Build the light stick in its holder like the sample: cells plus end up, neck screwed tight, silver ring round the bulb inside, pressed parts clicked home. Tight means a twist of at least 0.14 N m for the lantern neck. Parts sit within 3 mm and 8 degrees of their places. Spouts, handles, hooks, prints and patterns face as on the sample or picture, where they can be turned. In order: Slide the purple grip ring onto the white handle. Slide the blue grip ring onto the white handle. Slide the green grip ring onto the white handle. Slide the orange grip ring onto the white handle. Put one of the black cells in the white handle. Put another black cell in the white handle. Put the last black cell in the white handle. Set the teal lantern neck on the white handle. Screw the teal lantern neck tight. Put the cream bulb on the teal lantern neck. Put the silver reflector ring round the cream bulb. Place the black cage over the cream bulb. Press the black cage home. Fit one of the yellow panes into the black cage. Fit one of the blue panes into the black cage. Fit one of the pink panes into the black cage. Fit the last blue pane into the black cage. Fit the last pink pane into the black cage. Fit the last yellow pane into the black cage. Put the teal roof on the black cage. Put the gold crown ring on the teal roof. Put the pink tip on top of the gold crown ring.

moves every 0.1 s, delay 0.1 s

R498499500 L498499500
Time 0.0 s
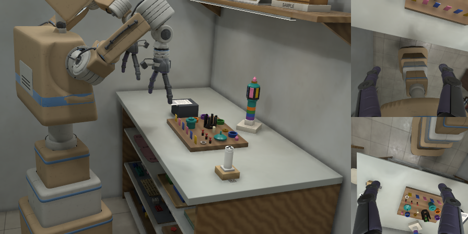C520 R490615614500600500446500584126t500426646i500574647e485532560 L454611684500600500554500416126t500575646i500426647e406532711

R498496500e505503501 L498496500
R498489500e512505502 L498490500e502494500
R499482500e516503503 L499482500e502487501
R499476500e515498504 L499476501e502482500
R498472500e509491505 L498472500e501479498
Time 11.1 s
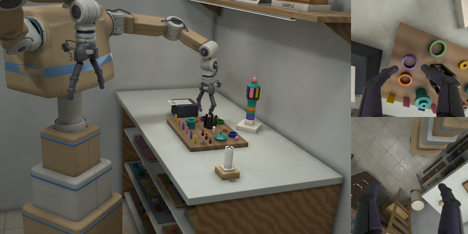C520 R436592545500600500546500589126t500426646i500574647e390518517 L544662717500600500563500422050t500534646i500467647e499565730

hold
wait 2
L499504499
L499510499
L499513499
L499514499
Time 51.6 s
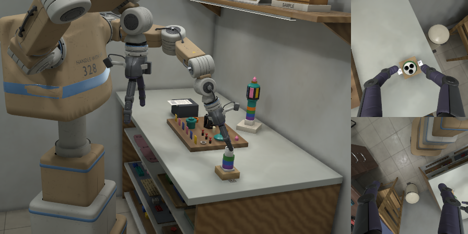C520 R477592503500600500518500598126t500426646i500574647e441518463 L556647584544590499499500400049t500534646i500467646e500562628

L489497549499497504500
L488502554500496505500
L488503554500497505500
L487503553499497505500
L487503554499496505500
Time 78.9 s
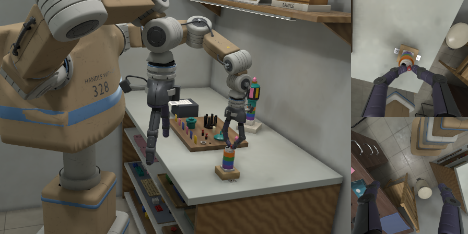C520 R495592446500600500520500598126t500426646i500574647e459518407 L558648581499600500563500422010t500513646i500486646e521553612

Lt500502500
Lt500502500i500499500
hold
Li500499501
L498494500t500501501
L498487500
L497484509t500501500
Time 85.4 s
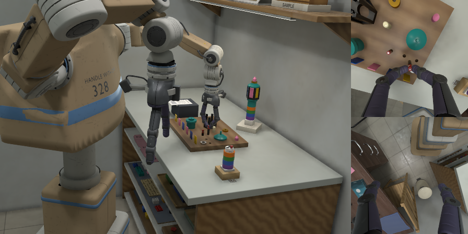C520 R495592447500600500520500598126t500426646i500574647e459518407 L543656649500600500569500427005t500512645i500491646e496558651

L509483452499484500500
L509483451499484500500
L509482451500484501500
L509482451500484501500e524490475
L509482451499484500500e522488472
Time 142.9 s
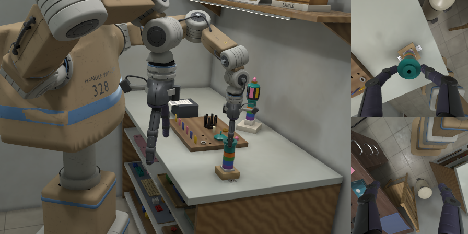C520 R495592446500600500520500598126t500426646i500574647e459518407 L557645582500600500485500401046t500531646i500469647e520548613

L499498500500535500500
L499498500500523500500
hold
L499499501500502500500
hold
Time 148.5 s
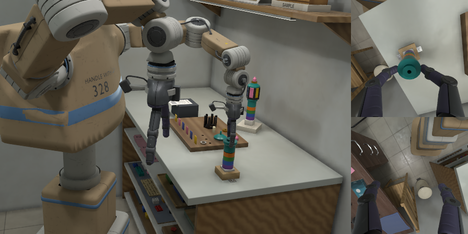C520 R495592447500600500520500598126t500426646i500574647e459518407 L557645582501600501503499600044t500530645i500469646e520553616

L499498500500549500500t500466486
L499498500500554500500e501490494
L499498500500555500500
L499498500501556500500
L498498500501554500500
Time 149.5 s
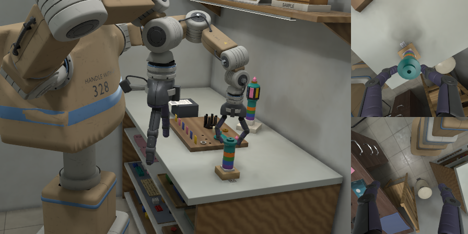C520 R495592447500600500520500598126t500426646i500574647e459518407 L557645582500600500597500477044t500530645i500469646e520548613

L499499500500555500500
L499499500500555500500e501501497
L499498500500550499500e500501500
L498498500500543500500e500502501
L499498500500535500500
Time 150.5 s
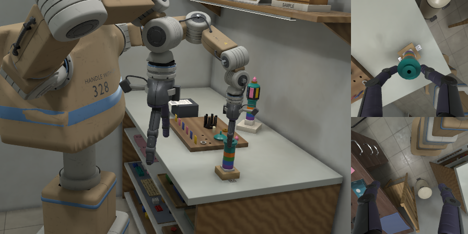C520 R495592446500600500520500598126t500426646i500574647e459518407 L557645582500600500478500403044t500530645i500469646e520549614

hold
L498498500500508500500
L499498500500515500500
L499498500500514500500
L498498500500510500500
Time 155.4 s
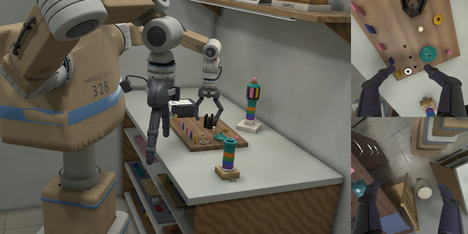C520 R495592447500600500520500598126t500426646i500574647e459518407 L541651657500600500599500490063t500540646i500461647e492557654

B488515488
B483523481
B478531475
B474536471
B470540467
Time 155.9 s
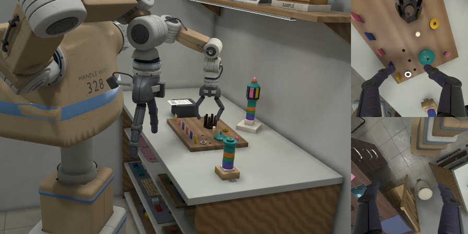C520 R485592454500600500525500597126t500426646i500574647e447518417 L543651661500600500599500484063t500540646i500461647e494557662

B469542466
B468543465
B470542466
B472539468
B475534472
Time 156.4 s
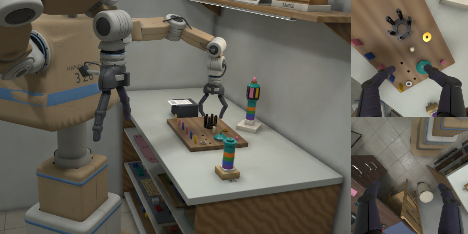C520 R465592474500600500537500593126t500426646i500574647e422518441 L549651672500600500596500472063t500540646i500461647e500558678

B479529477
B484521483
B490513489
B495506495
hold
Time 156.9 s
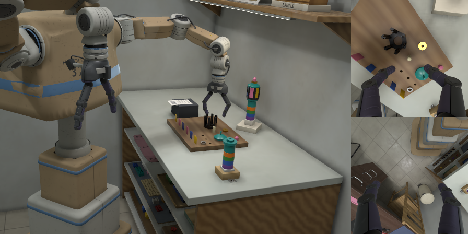C520 R453592487500600500544500590126t500426646i500574647e408518458 L553651678500600500593500464063t500540646i500461647e505557687

hold
hold
hold
L498502500t500494500i500506500
L498504499t500488500i500512500
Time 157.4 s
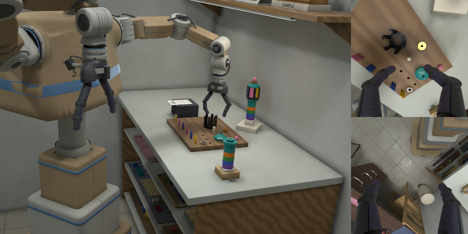C520 R453592487500600500545500590126t500426646i500574647e408518459 L553651678500600500593500464063t500540646i500461647e505557688

L498505499t500488500i500512500
L499504499t500488500i500512500
L499502499t500495500i500505500
Lt500491498i500514496
Lt500496500i500505500
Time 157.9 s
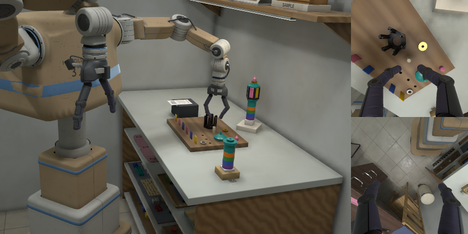C520 R453592487500600500544500590126t500426646i500574647e408518459 L553654678500600500593500464033t500525646i500475647e506559687

Li500502500
Lt500488496i500517494
Lt500499500i500501500
Lt500490496i500516494
Lt500505502i500492503
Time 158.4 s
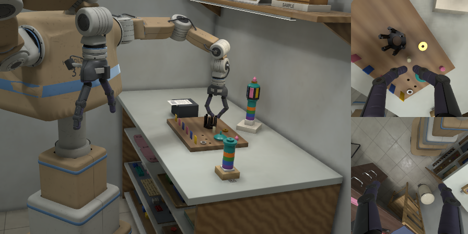C520 R453592487500600500544500590126t500426646i500574647e408518459 L553654678500600500593500464008t500514643i500489643e506559687

Lt500505502
hold
hold
Li500498501
L498499500
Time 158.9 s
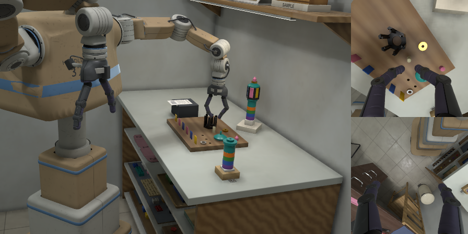C520 R453592487500600500544500590126t500426646i500574647e408518459 L553654678500600500593500464021t500520646i500482646e506559687

L498505500
L498512499
L499518499
L498520499
L498517499
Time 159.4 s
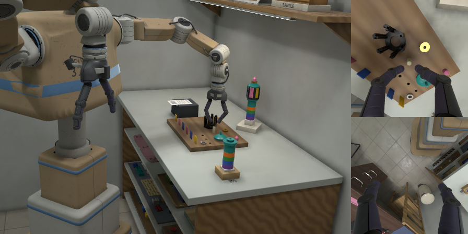C520 R453592487500600500544500590126t500426646i500574647e408518459 L553661678500600500593500464022t500520646i500481647e507561686

L498515499
L499512500
L499509500
L499504499
L498500499
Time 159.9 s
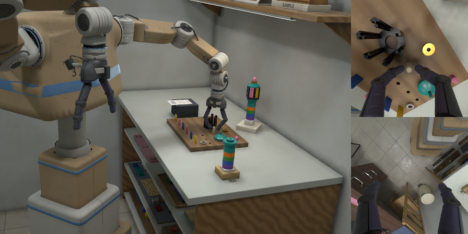C520 R453592487500600500544500590126t500426646i500574647e408518459 L553668678500600500593500464022t500520646i500481647e508565683

hold
hold
Lt500495500i500505500
hold
Lt500495500i500505500
Lt500495500i500505500
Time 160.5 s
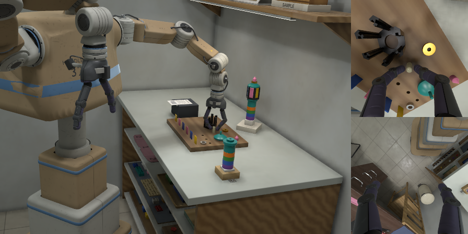C520 R453592487500600500544500590126t500426646i500574647e408518459 L552669677500600500593500464015t500516646i500484647e508566683

Lt500495500i500505500
Lt500493497i500512495
Lt500477487i500536478
Lt500463473i500551455
Lt500460469i500553448
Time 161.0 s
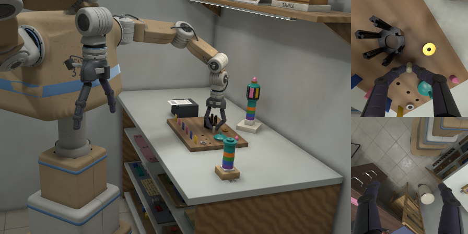C520 R453592487500600500544500590126t500426646i500574647e408518459 L552669677500600500593500464008t500512645i500488646e508566683

L499493500i500554448
L499487499
L498481497t500462471
L499477492i500554447
L500477476
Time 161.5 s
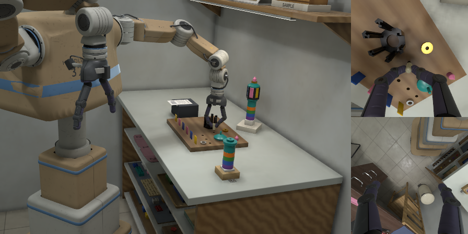C520 R453592487500600500544500590126t500426646i500574647e408518459 L552665677500600500593500464006t500510644i500487646e507563685

L501479460
L501479452
L500479450
L501478449
Re502500501 L500479450e516489472
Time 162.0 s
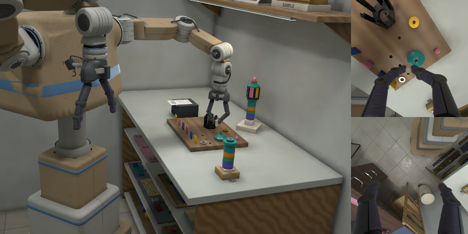C520 R453592487500600500545500590126t500426646i500574647e408518459 L553654657501600500593499464006t500510644i500487646e511559680

L500479449
L501479450
L501479451e514487464
L500478450e512484461
L500479451e510486458
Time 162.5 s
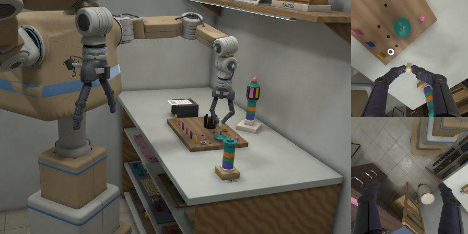C520 R453592487500600500544500590126t500426646i500574647e408518459 L554643629500600500593500464006t500510644i500487646e518552664

L500479450e508486453
L501479450e505486452
L501481450
L501486450
L501490449
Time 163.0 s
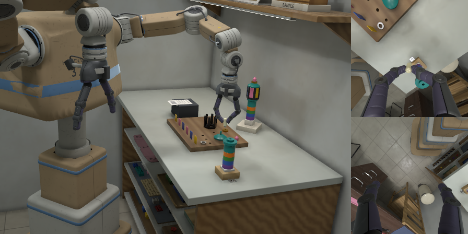C520 R453592487500600500545500590126t500426646i500574647e408518459 L554632602500600500593500464006t500510644i500487646e521545641

L500495455
L500498462t500463472
L500499474
L499499484
L499499493
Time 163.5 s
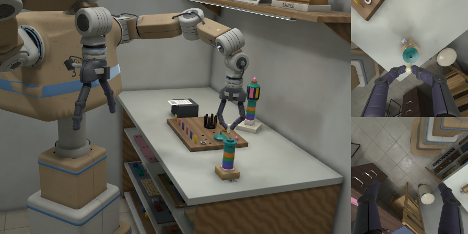C520 R453592487500600500544500590126t500426646i500574647e408518459 L554630579500600500593500464006t500510644i500488646e516547616

hold
hold
hold
R499499501
hold
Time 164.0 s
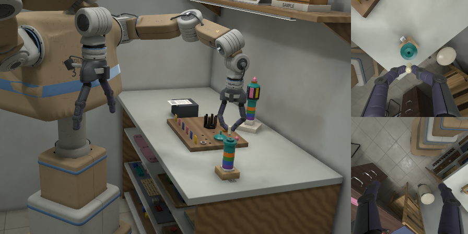C520 R453592487500600500544500590126t500426646i500574647e408518459 L555630577500600500593500464006t500510644i500488646e515547613

L498499504
L497499504
hold
hold
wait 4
L500501506500500502500
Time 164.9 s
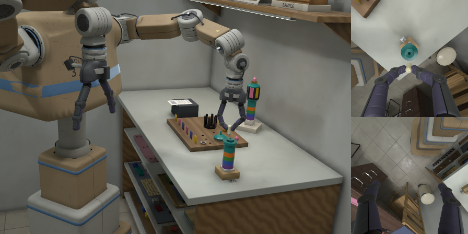C520 R453592487500600500544500590126t500426646i500574647e408518459 L554630577500600500593500464006t500510644i500488646e516547614

L503503510500500504500t500463473i500554446
L504505513500500505500
L504506513500500506500e495513484
L502506510e497509491
L500505506
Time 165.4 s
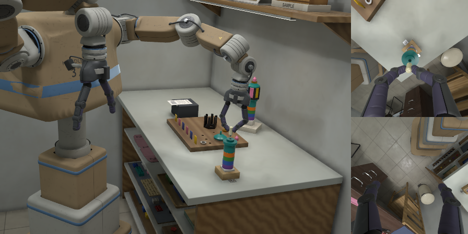C520 R453592487500600500544500590126t500426646i500574647e408518459 L557633582492600500593508464006t500510644i500488646e514551609

hold
L498501502
hold
hold
L497499502
hold
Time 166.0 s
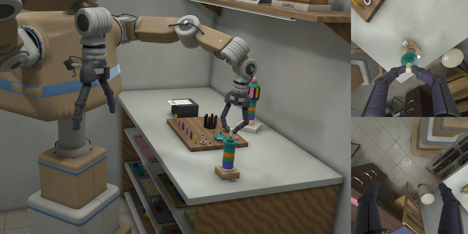C520 R453592487500600500544500590126t500426646i500574647e408518459 L557635582492600500593508464006t500510644i500488646e514552609

L497499502
L496500502
L496502502
L497504502
L498503502
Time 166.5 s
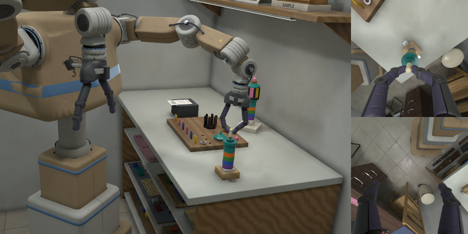C520 R453592487500600500544500590126t500426646i500574647e408518459 L557635582492600500593508464006t500510644i500488646e515552610

L497501502
hold
hold
hold
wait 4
L497501502
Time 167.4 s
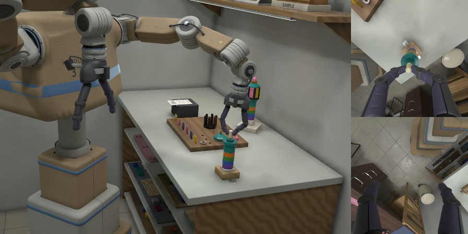C520 R453592487500600500544500590126t500426646i500574647e408518459 L557637582492600500593508464006t500510644i500488646e515553610

L496504502i500554445
L496506502
L497507502
L497509502
L496511502
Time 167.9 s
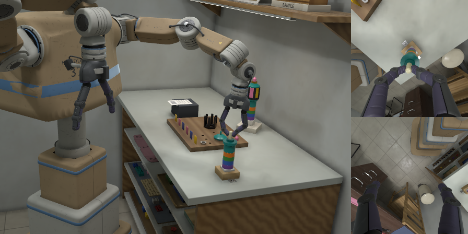C520 R453592487500600500544500590126t500426646i500574647e408518459 L557638582492600500593507464005t500510644i500488645e515554610

L496511503t500462471i500554449
hold
hold
L496510503500500501500
hold
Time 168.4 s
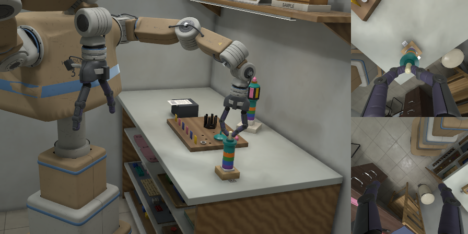C520 R453592487500600500545500590126t500426646i500574647e408518459 L557638582492600500593507464005t500509643i500487645e515554610

hold
L496505502
L496500502
L497496503
L498493503
L498493502
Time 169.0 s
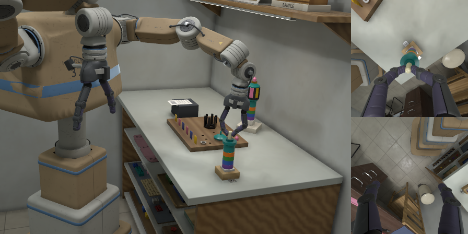C520 R453592487500600500544500590126t500426646i500574647e408518459 L557638583491600500593508464005t500509643i500487646e515554610

L497495501
hold
hold
L498502502
L498504502
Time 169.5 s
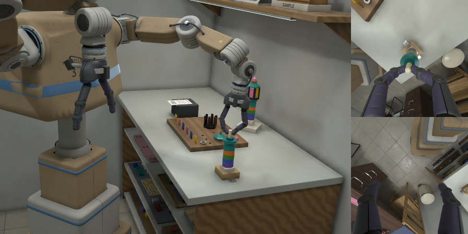C520 R453592487500600500544500590126t500426646i500574647e408518459 L557636582492600500593508464005t500509643i500487646e515553610

L497503502
hold
L497499502
hold
Lt500471480i500547465
Lt500489495i500519492
Lt500501500i500499500
Lt500502500i500497500
Lt500502500i500497500
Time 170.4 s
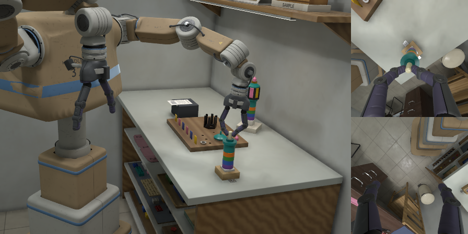C520 R453592487500600500544500590126t500426646i500574647e408518459 L557638582492600500593508464008t500511644i500486646e515554610

hold
hold
hold
L498497502
L498492502t500500499
L497485502
